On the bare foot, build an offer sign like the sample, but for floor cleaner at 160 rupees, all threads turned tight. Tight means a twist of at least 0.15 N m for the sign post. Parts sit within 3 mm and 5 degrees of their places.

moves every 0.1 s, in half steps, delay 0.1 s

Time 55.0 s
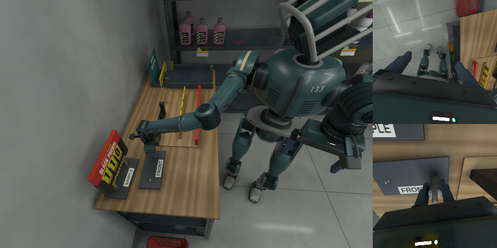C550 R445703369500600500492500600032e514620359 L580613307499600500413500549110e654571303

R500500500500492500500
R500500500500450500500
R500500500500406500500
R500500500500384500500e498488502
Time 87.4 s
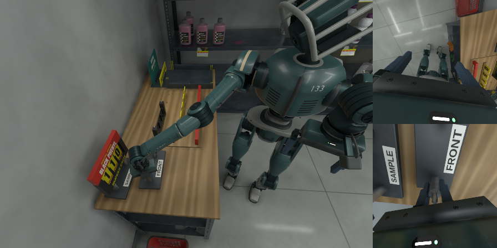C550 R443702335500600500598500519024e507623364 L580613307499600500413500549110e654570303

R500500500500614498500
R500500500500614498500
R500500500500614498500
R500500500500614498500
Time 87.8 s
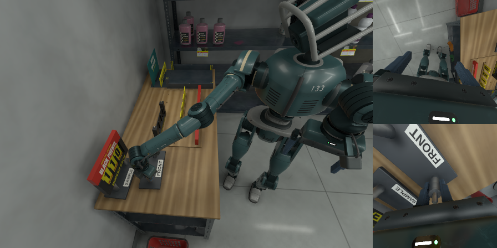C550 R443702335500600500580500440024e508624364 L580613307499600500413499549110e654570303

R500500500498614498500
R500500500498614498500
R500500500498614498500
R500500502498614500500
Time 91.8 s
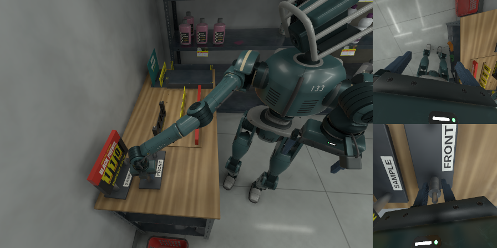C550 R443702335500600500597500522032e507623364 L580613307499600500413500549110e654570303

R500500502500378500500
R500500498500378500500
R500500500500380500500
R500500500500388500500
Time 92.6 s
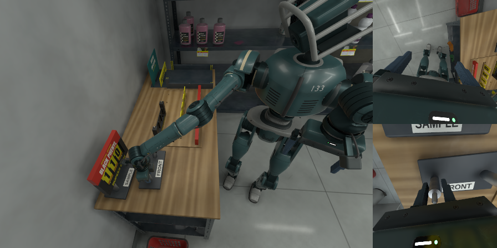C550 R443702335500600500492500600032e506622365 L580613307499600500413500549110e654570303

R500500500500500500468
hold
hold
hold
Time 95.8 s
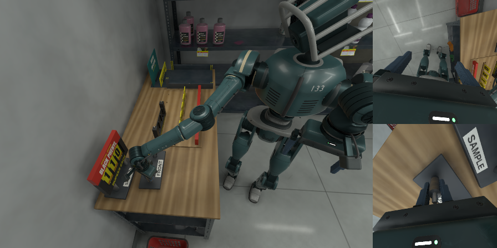C550 R443703335500600500420500559024e509627363 L580613306499600500413500549110e654570303

R500500500
hold
R500500498500492500500
R500500498500450500500e498490502
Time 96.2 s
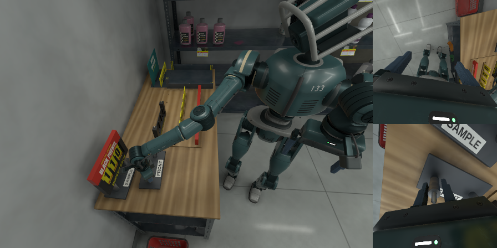C550 R443703335500600500442500582032e509627363 L580613307499600500413500549110e654570303

R500500500500406500500
R500500500500384500500
R500500500500380500500
R500500500500380500500
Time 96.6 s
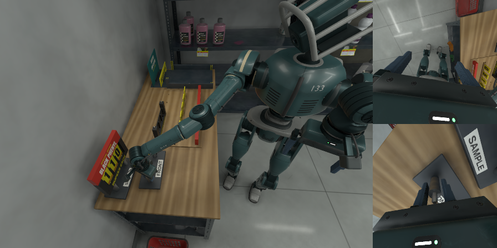C550 R443703335500600500407500538032e509626364 L580613307499600500413500549110e654570303

R500500500500380500500
R500500500500380500500
R500498500500380500500
R500500500498380500500
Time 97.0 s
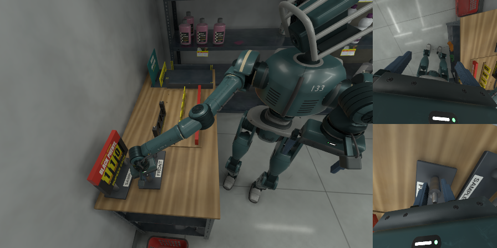C550 R443703335500600499412500453032e508626364 L580613307499600500413500549110e654570303

R500500500498380500500
R500500500500380502500
R500500500500380502500
R500500500500378500500
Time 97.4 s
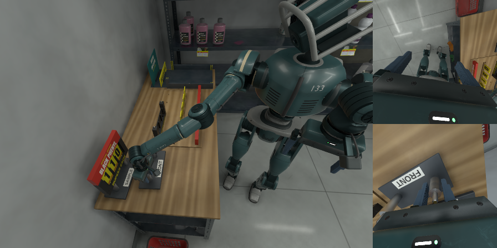C550 R443703335500600499480499402032e508625364 L580613307499600500413500549110e654570303

R500500500500380500500
R500500500500380500500
R500500500500380500500
R500500500500380500500
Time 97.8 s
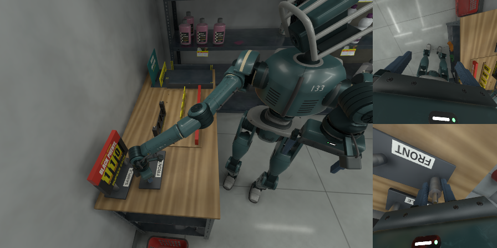C550 R443703335501600500563499423032e507625364 L580613307499600500413500549110e654570303

R500500500500380500500e500490502
R500500500498378500500
R500500500498378500500
R500500502500380500500
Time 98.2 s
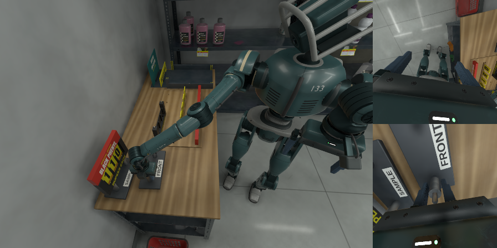C550 R443703335501600500600499500032e507624365 L580613307499600500413500549110e654570303

R500500500500380502500
R500500500500380500500
R500500500500380500500
R500500500500380500500
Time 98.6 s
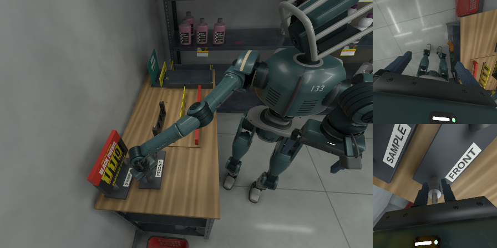C550 R443703335500600500563500577032e507623365 L580613307499600500413499549110e654570303

R500500500500388500500
R500498500500428500500
R500498500500472500500
R500500500
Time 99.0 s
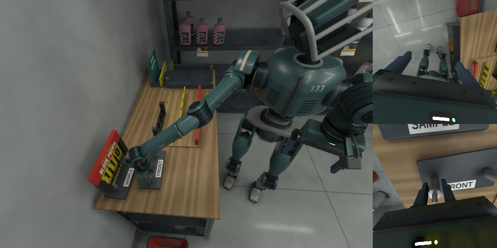C550 R443703335500600500495500600032e507622365 L580613307499600500413500549110e654570303

hold
R500502502500502500468
hold
hold
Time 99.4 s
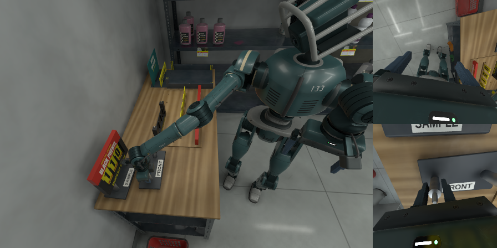C550 R443703335500600500493500600030e507622365 L580613307499600500413500549110e654570303

R500500502500500500500
R500500500500508500500
R500500500500548500500
R500500502500594500500
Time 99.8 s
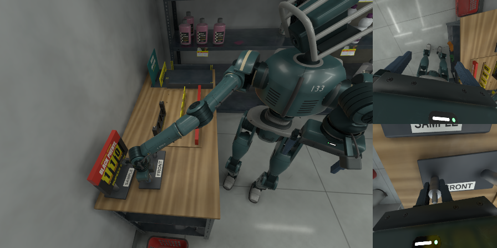C550 R443703335500600500495500600024e507622365 L580613307499600500413500549110e654570303

R500500502500616500500
R500500502500620500500
R500500500500620500500
R500500500500620500500
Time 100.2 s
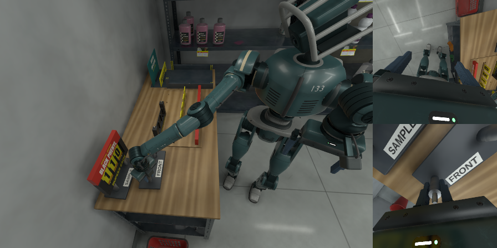C550 R443703335500600500565500576024e507623364 L580613306499600500413500549110e654570303

R500500500500620498500
R500500500500620498500
R500500500500620500500
R500500500500622500500
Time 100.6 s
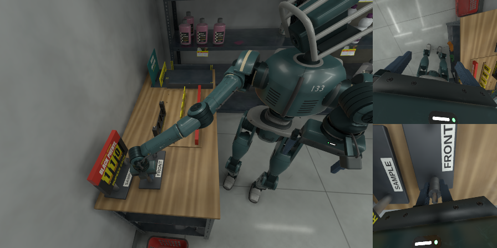C550 R443703335500600500600500498024e507624364 L580613307499600500413499549110e654570303

R500500500500620498500
R500500500500620498500
R500500500500620500500
R500500500500622500500
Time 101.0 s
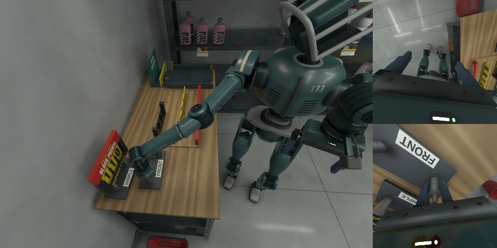C550 R443703335500600500562500421024e508625364 L580613307499600500413499549110e654570303

R500500500498622498500
R500500500498620500500e498494498
R500500500500620500500
R500500500498620500500
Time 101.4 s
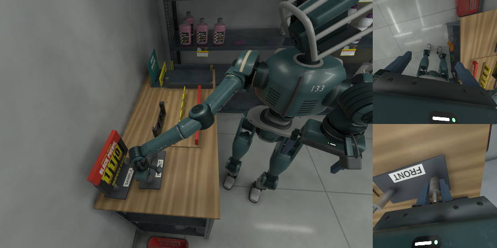C550 R443703335500600500478500402024e508625364 L580613306499600500413500549110e654570303

R500500500498620500500
R500500500500620500500
R500500500500622500500
R500500500498620500500
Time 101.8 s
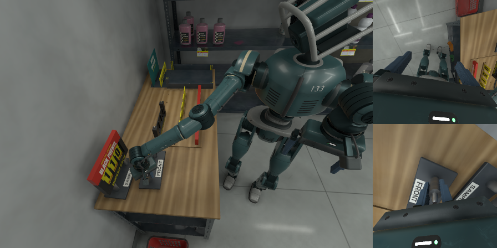C550 R443703335500600500411500455024e509626364 L580613306499600500413500549110e654570303

R500500502500620500500
R500500502500620500500
R500500500500622500500
R500500500500612500510
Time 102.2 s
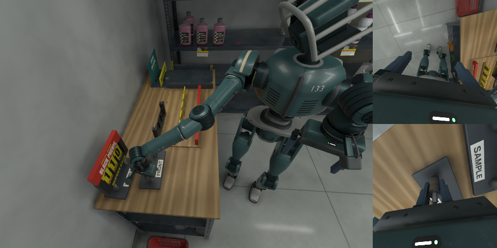C550 R443703335500600500408500540024e509627363 L580613306499600500413500549110e654570303

R500500500500572500508
R500500500500528500500
hold
R500500500500492500500
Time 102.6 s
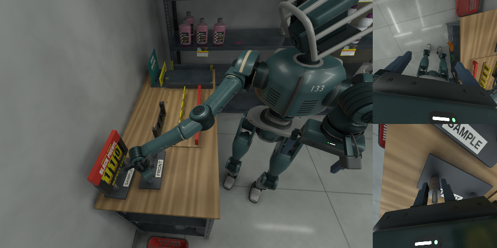C550 R443703335500600500442500582032e509627364 L580613307499600500413500549110e654570303

R500500500500450500500
R500500500500406500500
R500498500498384500500
R500498500498380500500
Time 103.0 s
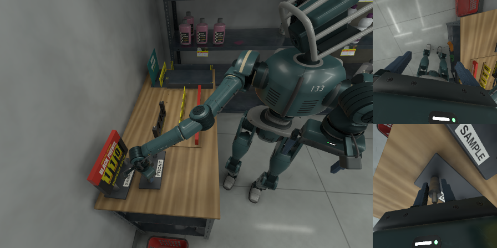C550 R443703335500600500418500557032e509627364 L580613307499600500413500549110e654570303

R500500500500380500500
R500500500500380502500
R500500500500380502500
R500500498500380500500e496494504
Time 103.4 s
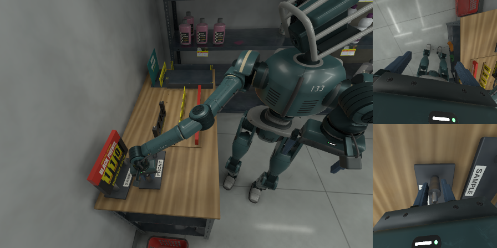C550 R443703335500600499404500473032e509626363 L580613307499600500413500549110e654570303

R500500500500378500500
R500500500500378500500
R500500500500380500500
R500500500500380500500
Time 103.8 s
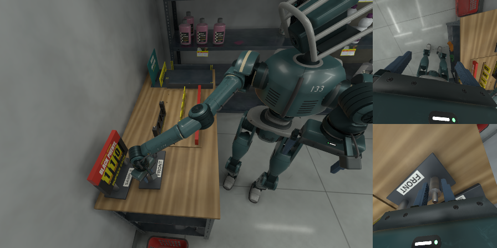C550 R443703335501600499460499409032e508625364 L580613307499600500413500549110e654570303

R500500502500380502500
R500500500500380502500
R500500500500380500500
R500500500500378500500
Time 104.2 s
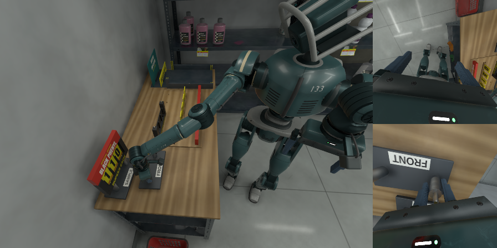C550 R443703335500600500545499410032e508625364 L580613307499600500413500549110e654570303

R500500500500380500500
R500500498500380500500e498492504
R500500500500380500500
R500500500498380500500
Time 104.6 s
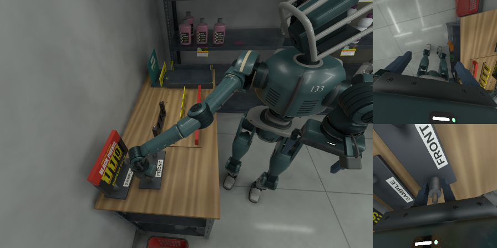C550 R443703335500600500597500478032e507625364 L580613307499600500413500549110e654570303

R500500502500380500500
R500500502500378500500
R500500500500380500500
R500500500500380500500
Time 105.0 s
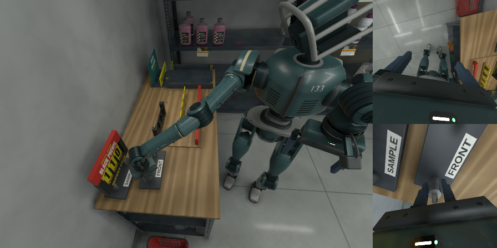C550 R443703335500600500579500562032e507623365 L580613307499600500413500549110e654570303

R500500500500380500500
R500500500500388500500
R500498500500428500500
R500500500500472500500
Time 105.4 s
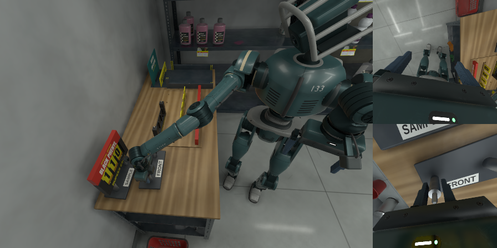C550 R443703335500600500505500600032e507623365 L580613307499600500413500549110e654570303

R500500500
hold
R500500500500502500468
hold
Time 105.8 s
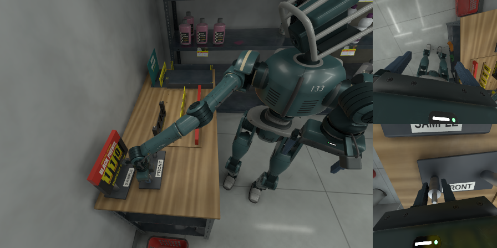C550 R443703335500600500493500600032e507622365 L580613307499600500413500549110e654570303

R500500500500500500500
hold
R500500502500508500500
R500500502500550500500
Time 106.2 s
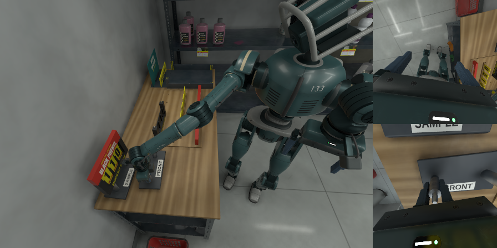C550 R443703335500600500493500600024e507622365 L580613307499600500413500549110e654570303

R500500500500594500500
R500500500500614500500
R500500500500618500500
R500500500500620500500
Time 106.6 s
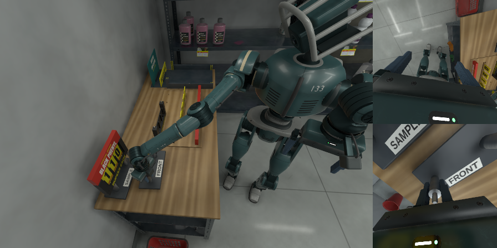C550 R443703335500600500556500583024e507623364 L580613307499600500413500549110e654570303

R500500500500622500500
R500500500500622498500
R500500500500620498500
R500500500500620498500
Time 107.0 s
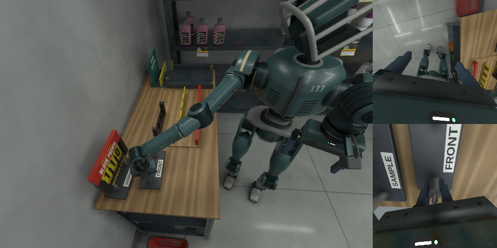C550 R443703335500600500600500508024e507624364 L580613307499600500413499549110e654570303

R500500500500620498500
R500500500500620498500
R500500500500620498500
R500500500500620500500
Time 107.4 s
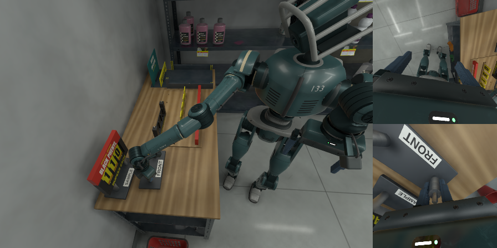C550 R443703335500600500570500429024e508625364 L580613307499600500413499549110e654570303

R500500500498620500500
R500500500498622498500
R500500500498620500500e496494500
R500500500498620500500
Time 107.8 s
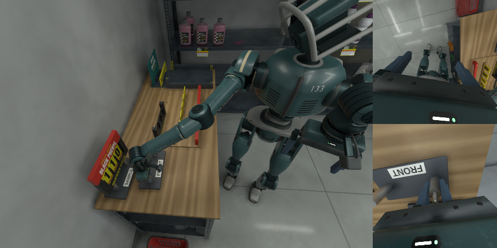C550 R443703335500600500489500401024e508626364 L580613306499600500413500549110e654570303

R500500500498622500500
R500500500498620500500
R500500500498620500500
R500500500500620500500
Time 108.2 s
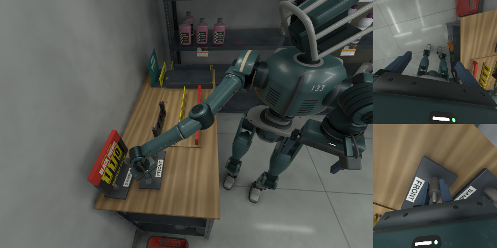C550 R443703335500600500417500445024e508625364 L580613306500600500413500549110e654570303

R500500500500620500500
R500500502498622500500
R500500502500622500500
R500500502500620500500
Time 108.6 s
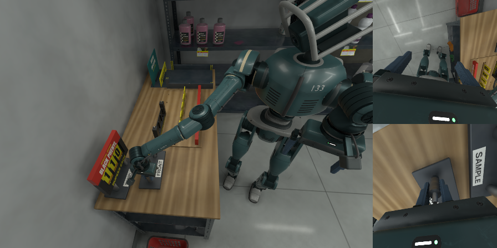C550 R443703335500600500405500530024e509626364 L580613306500600500413500549110e654570303

R500500502500612500510
R500500502500572500508
R500500500
hold
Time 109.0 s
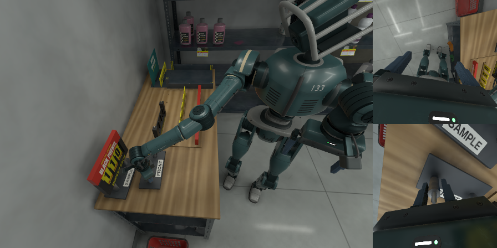C550 R443703335500600500442500581032e509627364 L580613307499600500413500549110e654570303

R500500498500492500500
R500500500500452500500
R500500500500410500500
R500500500500388500500
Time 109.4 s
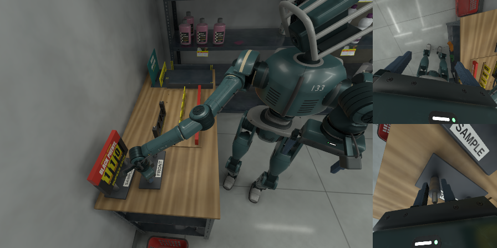C550 R443703335500600500425500566032e509627364 L580613307499600500413500549110e654570303

R500500500500384500500
R500500500500382500500
R500500500500382500500
R500500500500384500500
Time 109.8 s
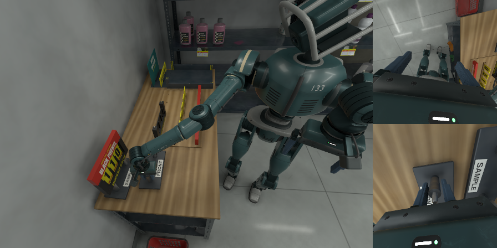C550 R443703335500600500401500487032e509627364 L580613307499600500413500549110e654570303

R500500500500384500500
R500500500500384500500
R500500500498382500500e498488502
R500500500498382500500
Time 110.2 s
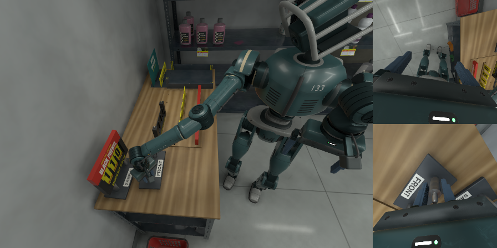C550 R443703335500600500445500417032e508627364 L580613307499600500413500549110e654570303

R500498500500384502500
R500500500500384502500
R500500500500384500500
R500500500500384500500
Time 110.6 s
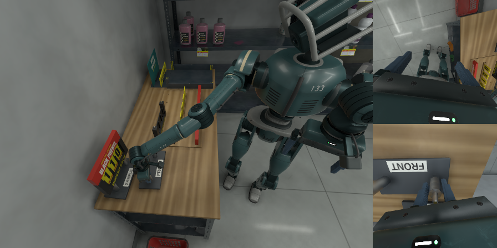C550 R443703335500600499527499404032e508625364 L580613307499600500413499549110e654570303

R500500500500384500500
R500500500500384500500
R500500500500382500500
R500500500500382500500
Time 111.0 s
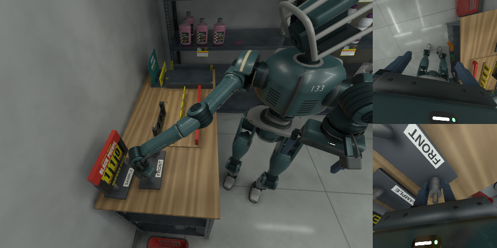C550 R443703335501600500590499457032e507625365 L580613307499600500413500549110e654570303

R500500500498384500500
R500500500498384500500
R500500500500392502500
R500500500500430502500
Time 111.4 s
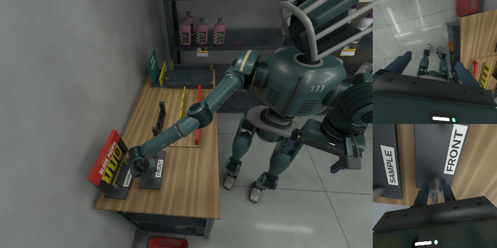C550 R443703335501600500592499539032e507624365 L580613307499600500413500549110e654570303

hold
hold
hold
R500500500500500500468
hold
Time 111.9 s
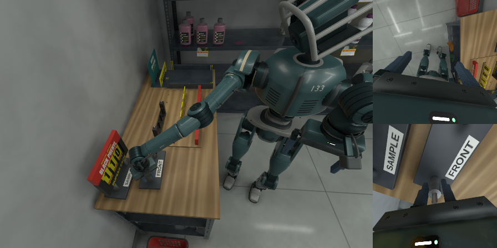C550 R443703335500600500582500557032e507624364 L580613307499600500413500549110e654570303

hold
hold
R500500500500526498500
R500500500500572498500
